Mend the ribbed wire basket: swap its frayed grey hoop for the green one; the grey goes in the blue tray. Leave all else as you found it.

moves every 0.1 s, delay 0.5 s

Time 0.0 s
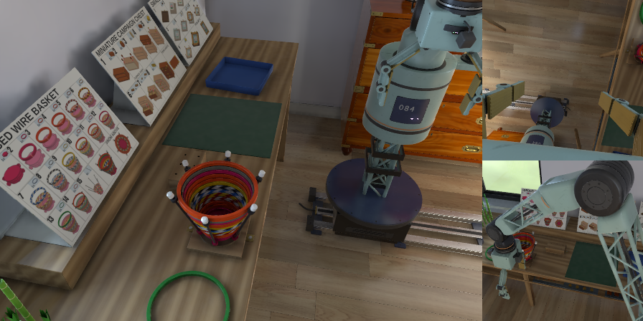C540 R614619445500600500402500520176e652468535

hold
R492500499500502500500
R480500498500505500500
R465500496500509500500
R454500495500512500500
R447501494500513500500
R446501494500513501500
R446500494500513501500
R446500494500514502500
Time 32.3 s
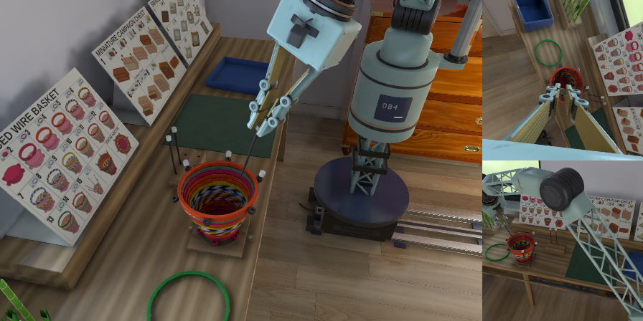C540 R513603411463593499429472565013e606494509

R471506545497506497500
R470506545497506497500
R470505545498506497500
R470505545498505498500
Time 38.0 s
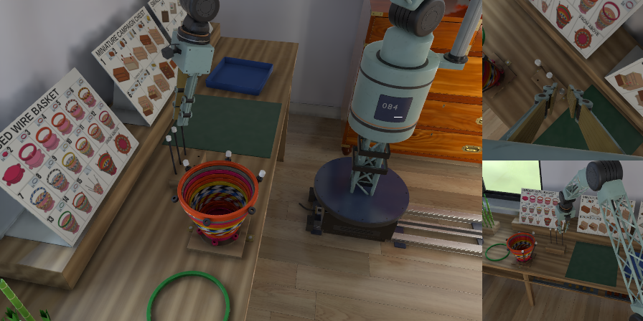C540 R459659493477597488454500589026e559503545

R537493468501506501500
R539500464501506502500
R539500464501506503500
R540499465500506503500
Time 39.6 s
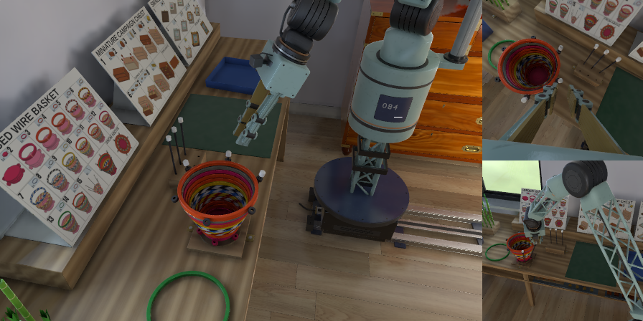C540 R510645450453588491481500598026e603487521

R512512477495504506500
R498514488498502503500
R491511497
R495505499
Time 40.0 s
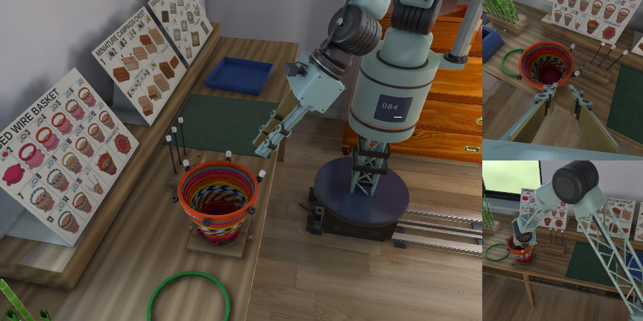C540 R525645437441580489489506599026e613488513

hold
hold
R494507499
R489513498
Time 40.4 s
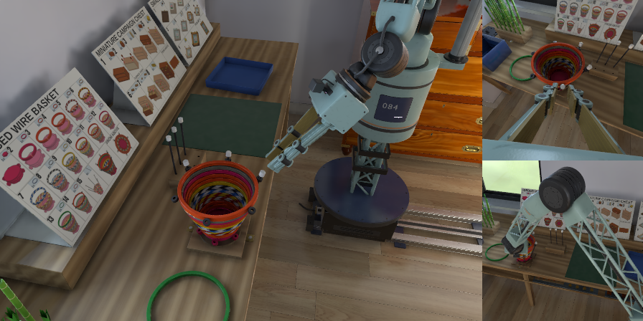C540 R527650431436576489493509599026e614493505

R487516498
R490513499
R494506500
R497503499
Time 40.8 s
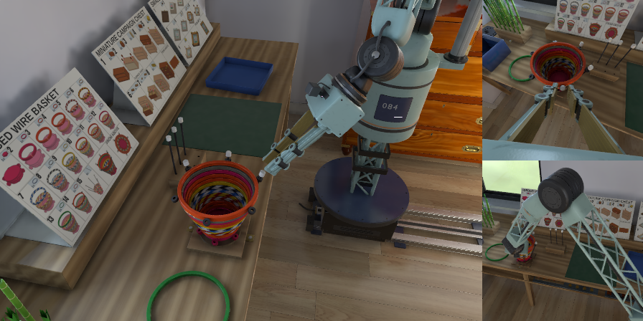C540 R526651430436576488492509599026e613494505

hold
R500500500499500500474
hold
hold
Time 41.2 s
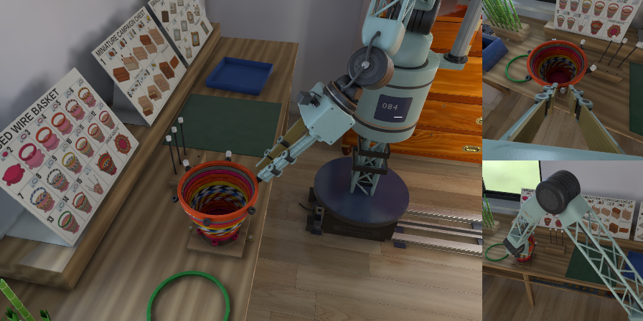C540 R521657430437576488492509599026e609498502

hold
hold
hold
hold
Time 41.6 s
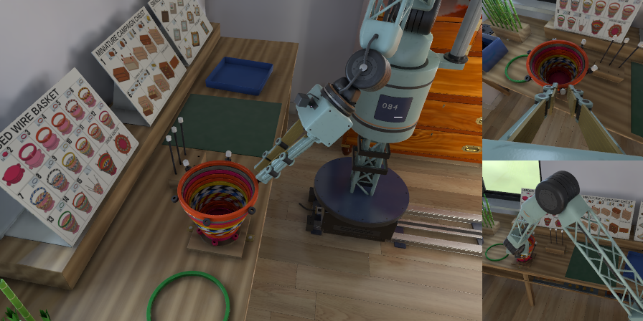C540 R521657430437576488492510599025e609498502

hold
R504489501
R508477503
R512469505
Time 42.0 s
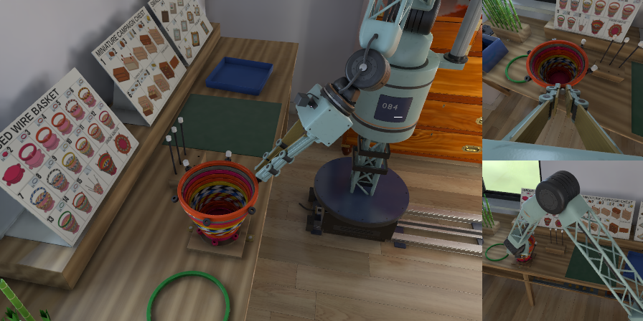C540 R521657430437576487492510599013e609498502

R511468504
R511468504
R512467504
R512468504501500500500
R512468503
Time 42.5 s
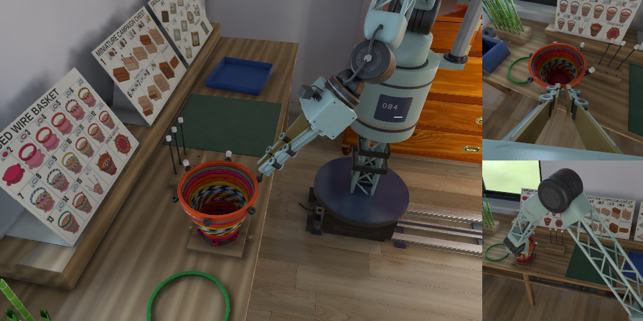C540 R524649431436576487491510599013e613493507

R511467504
R510468504
R511468504
R512467503
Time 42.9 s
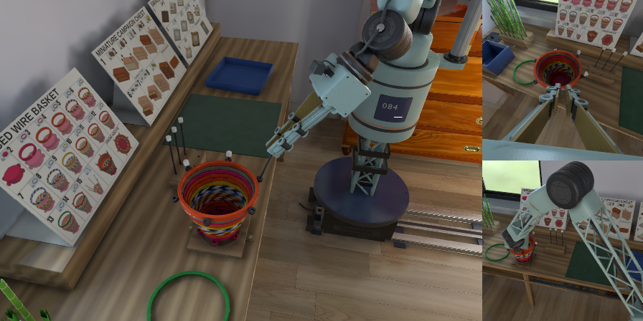C540 R529635432436576487491510599013e619484515

R511464504
R507463504
R491464508501499498500
R473470513502498496500
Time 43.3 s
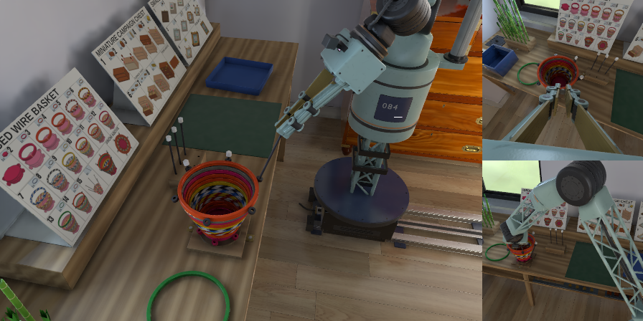C540 R534621434437576487491510599013e626478524

R458484518503496494500
R452498521503495494500
R448505522503495495500
R448505523503495495500
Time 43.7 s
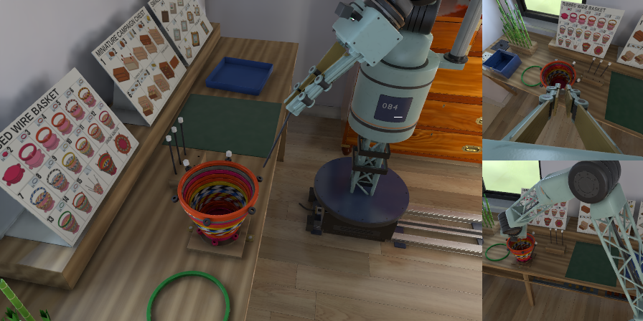C540 R536606436437576487491509599013e631472533

R449504523502495495500
R450504523502495495500
R449505523503494495500
R450506523503495495500
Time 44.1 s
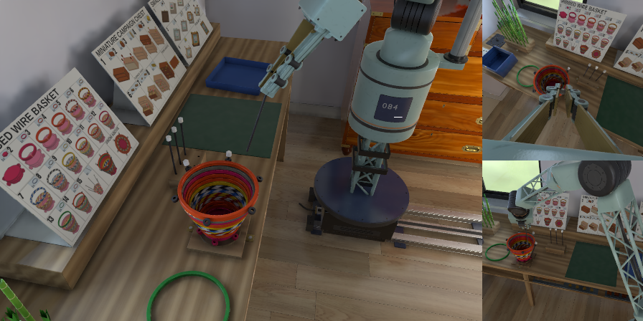C540 R514603446447584488484505599013e620472538

R451511522503495495500
R452517521503495495500
R456527519503496496500
R463536517502497497500
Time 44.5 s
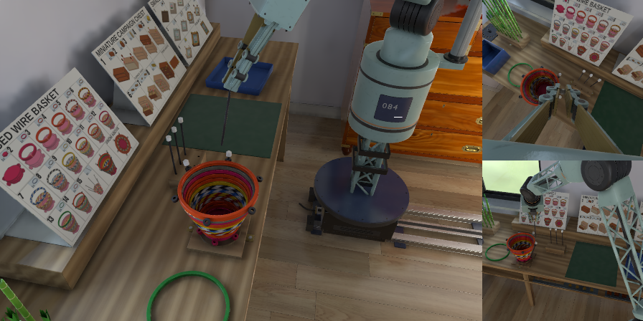C540 R495605454455588487478503597013e606476540

R472544512501497499500
R481549509501498500500
R490548505
R496544502500500501500
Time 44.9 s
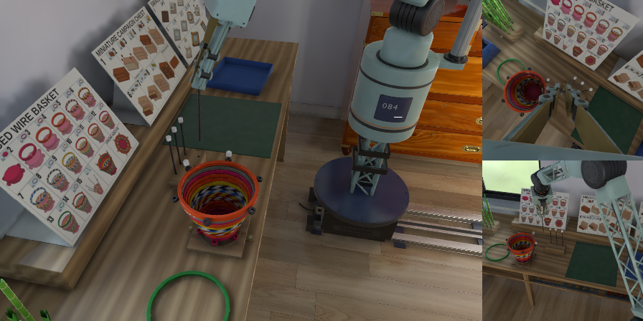C540 R475612463465593489471501596013e589485540

R500534501
R501524500
R502512500
hold
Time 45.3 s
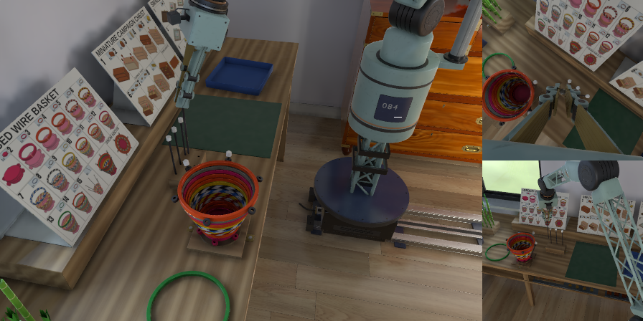C540 R466631467468594489468500595013e576494536

R501500500
hold
R500501500
R501503500
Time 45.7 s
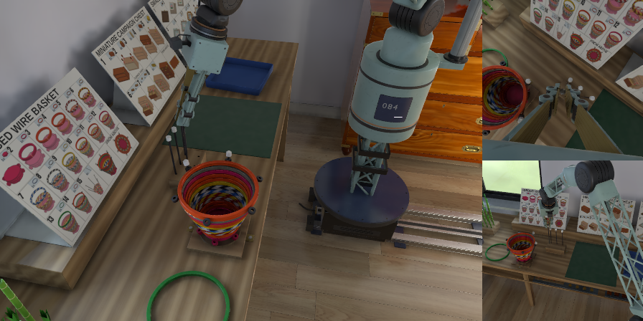C540 R465642467467594489468500595013e573498534

R501504500
R501505500
R501505500
R501505500
R501505500
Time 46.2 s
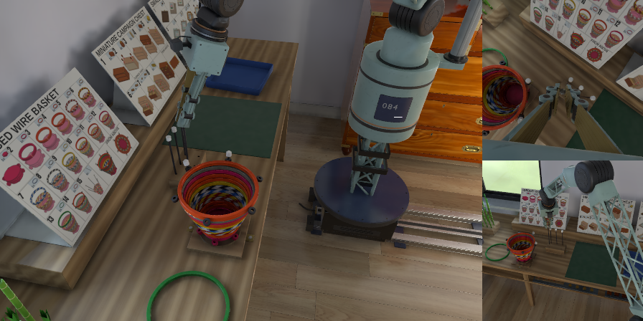C540 R466643467467594489468500595013e573498534

R501505500
R500505500
R500505500
R500505500
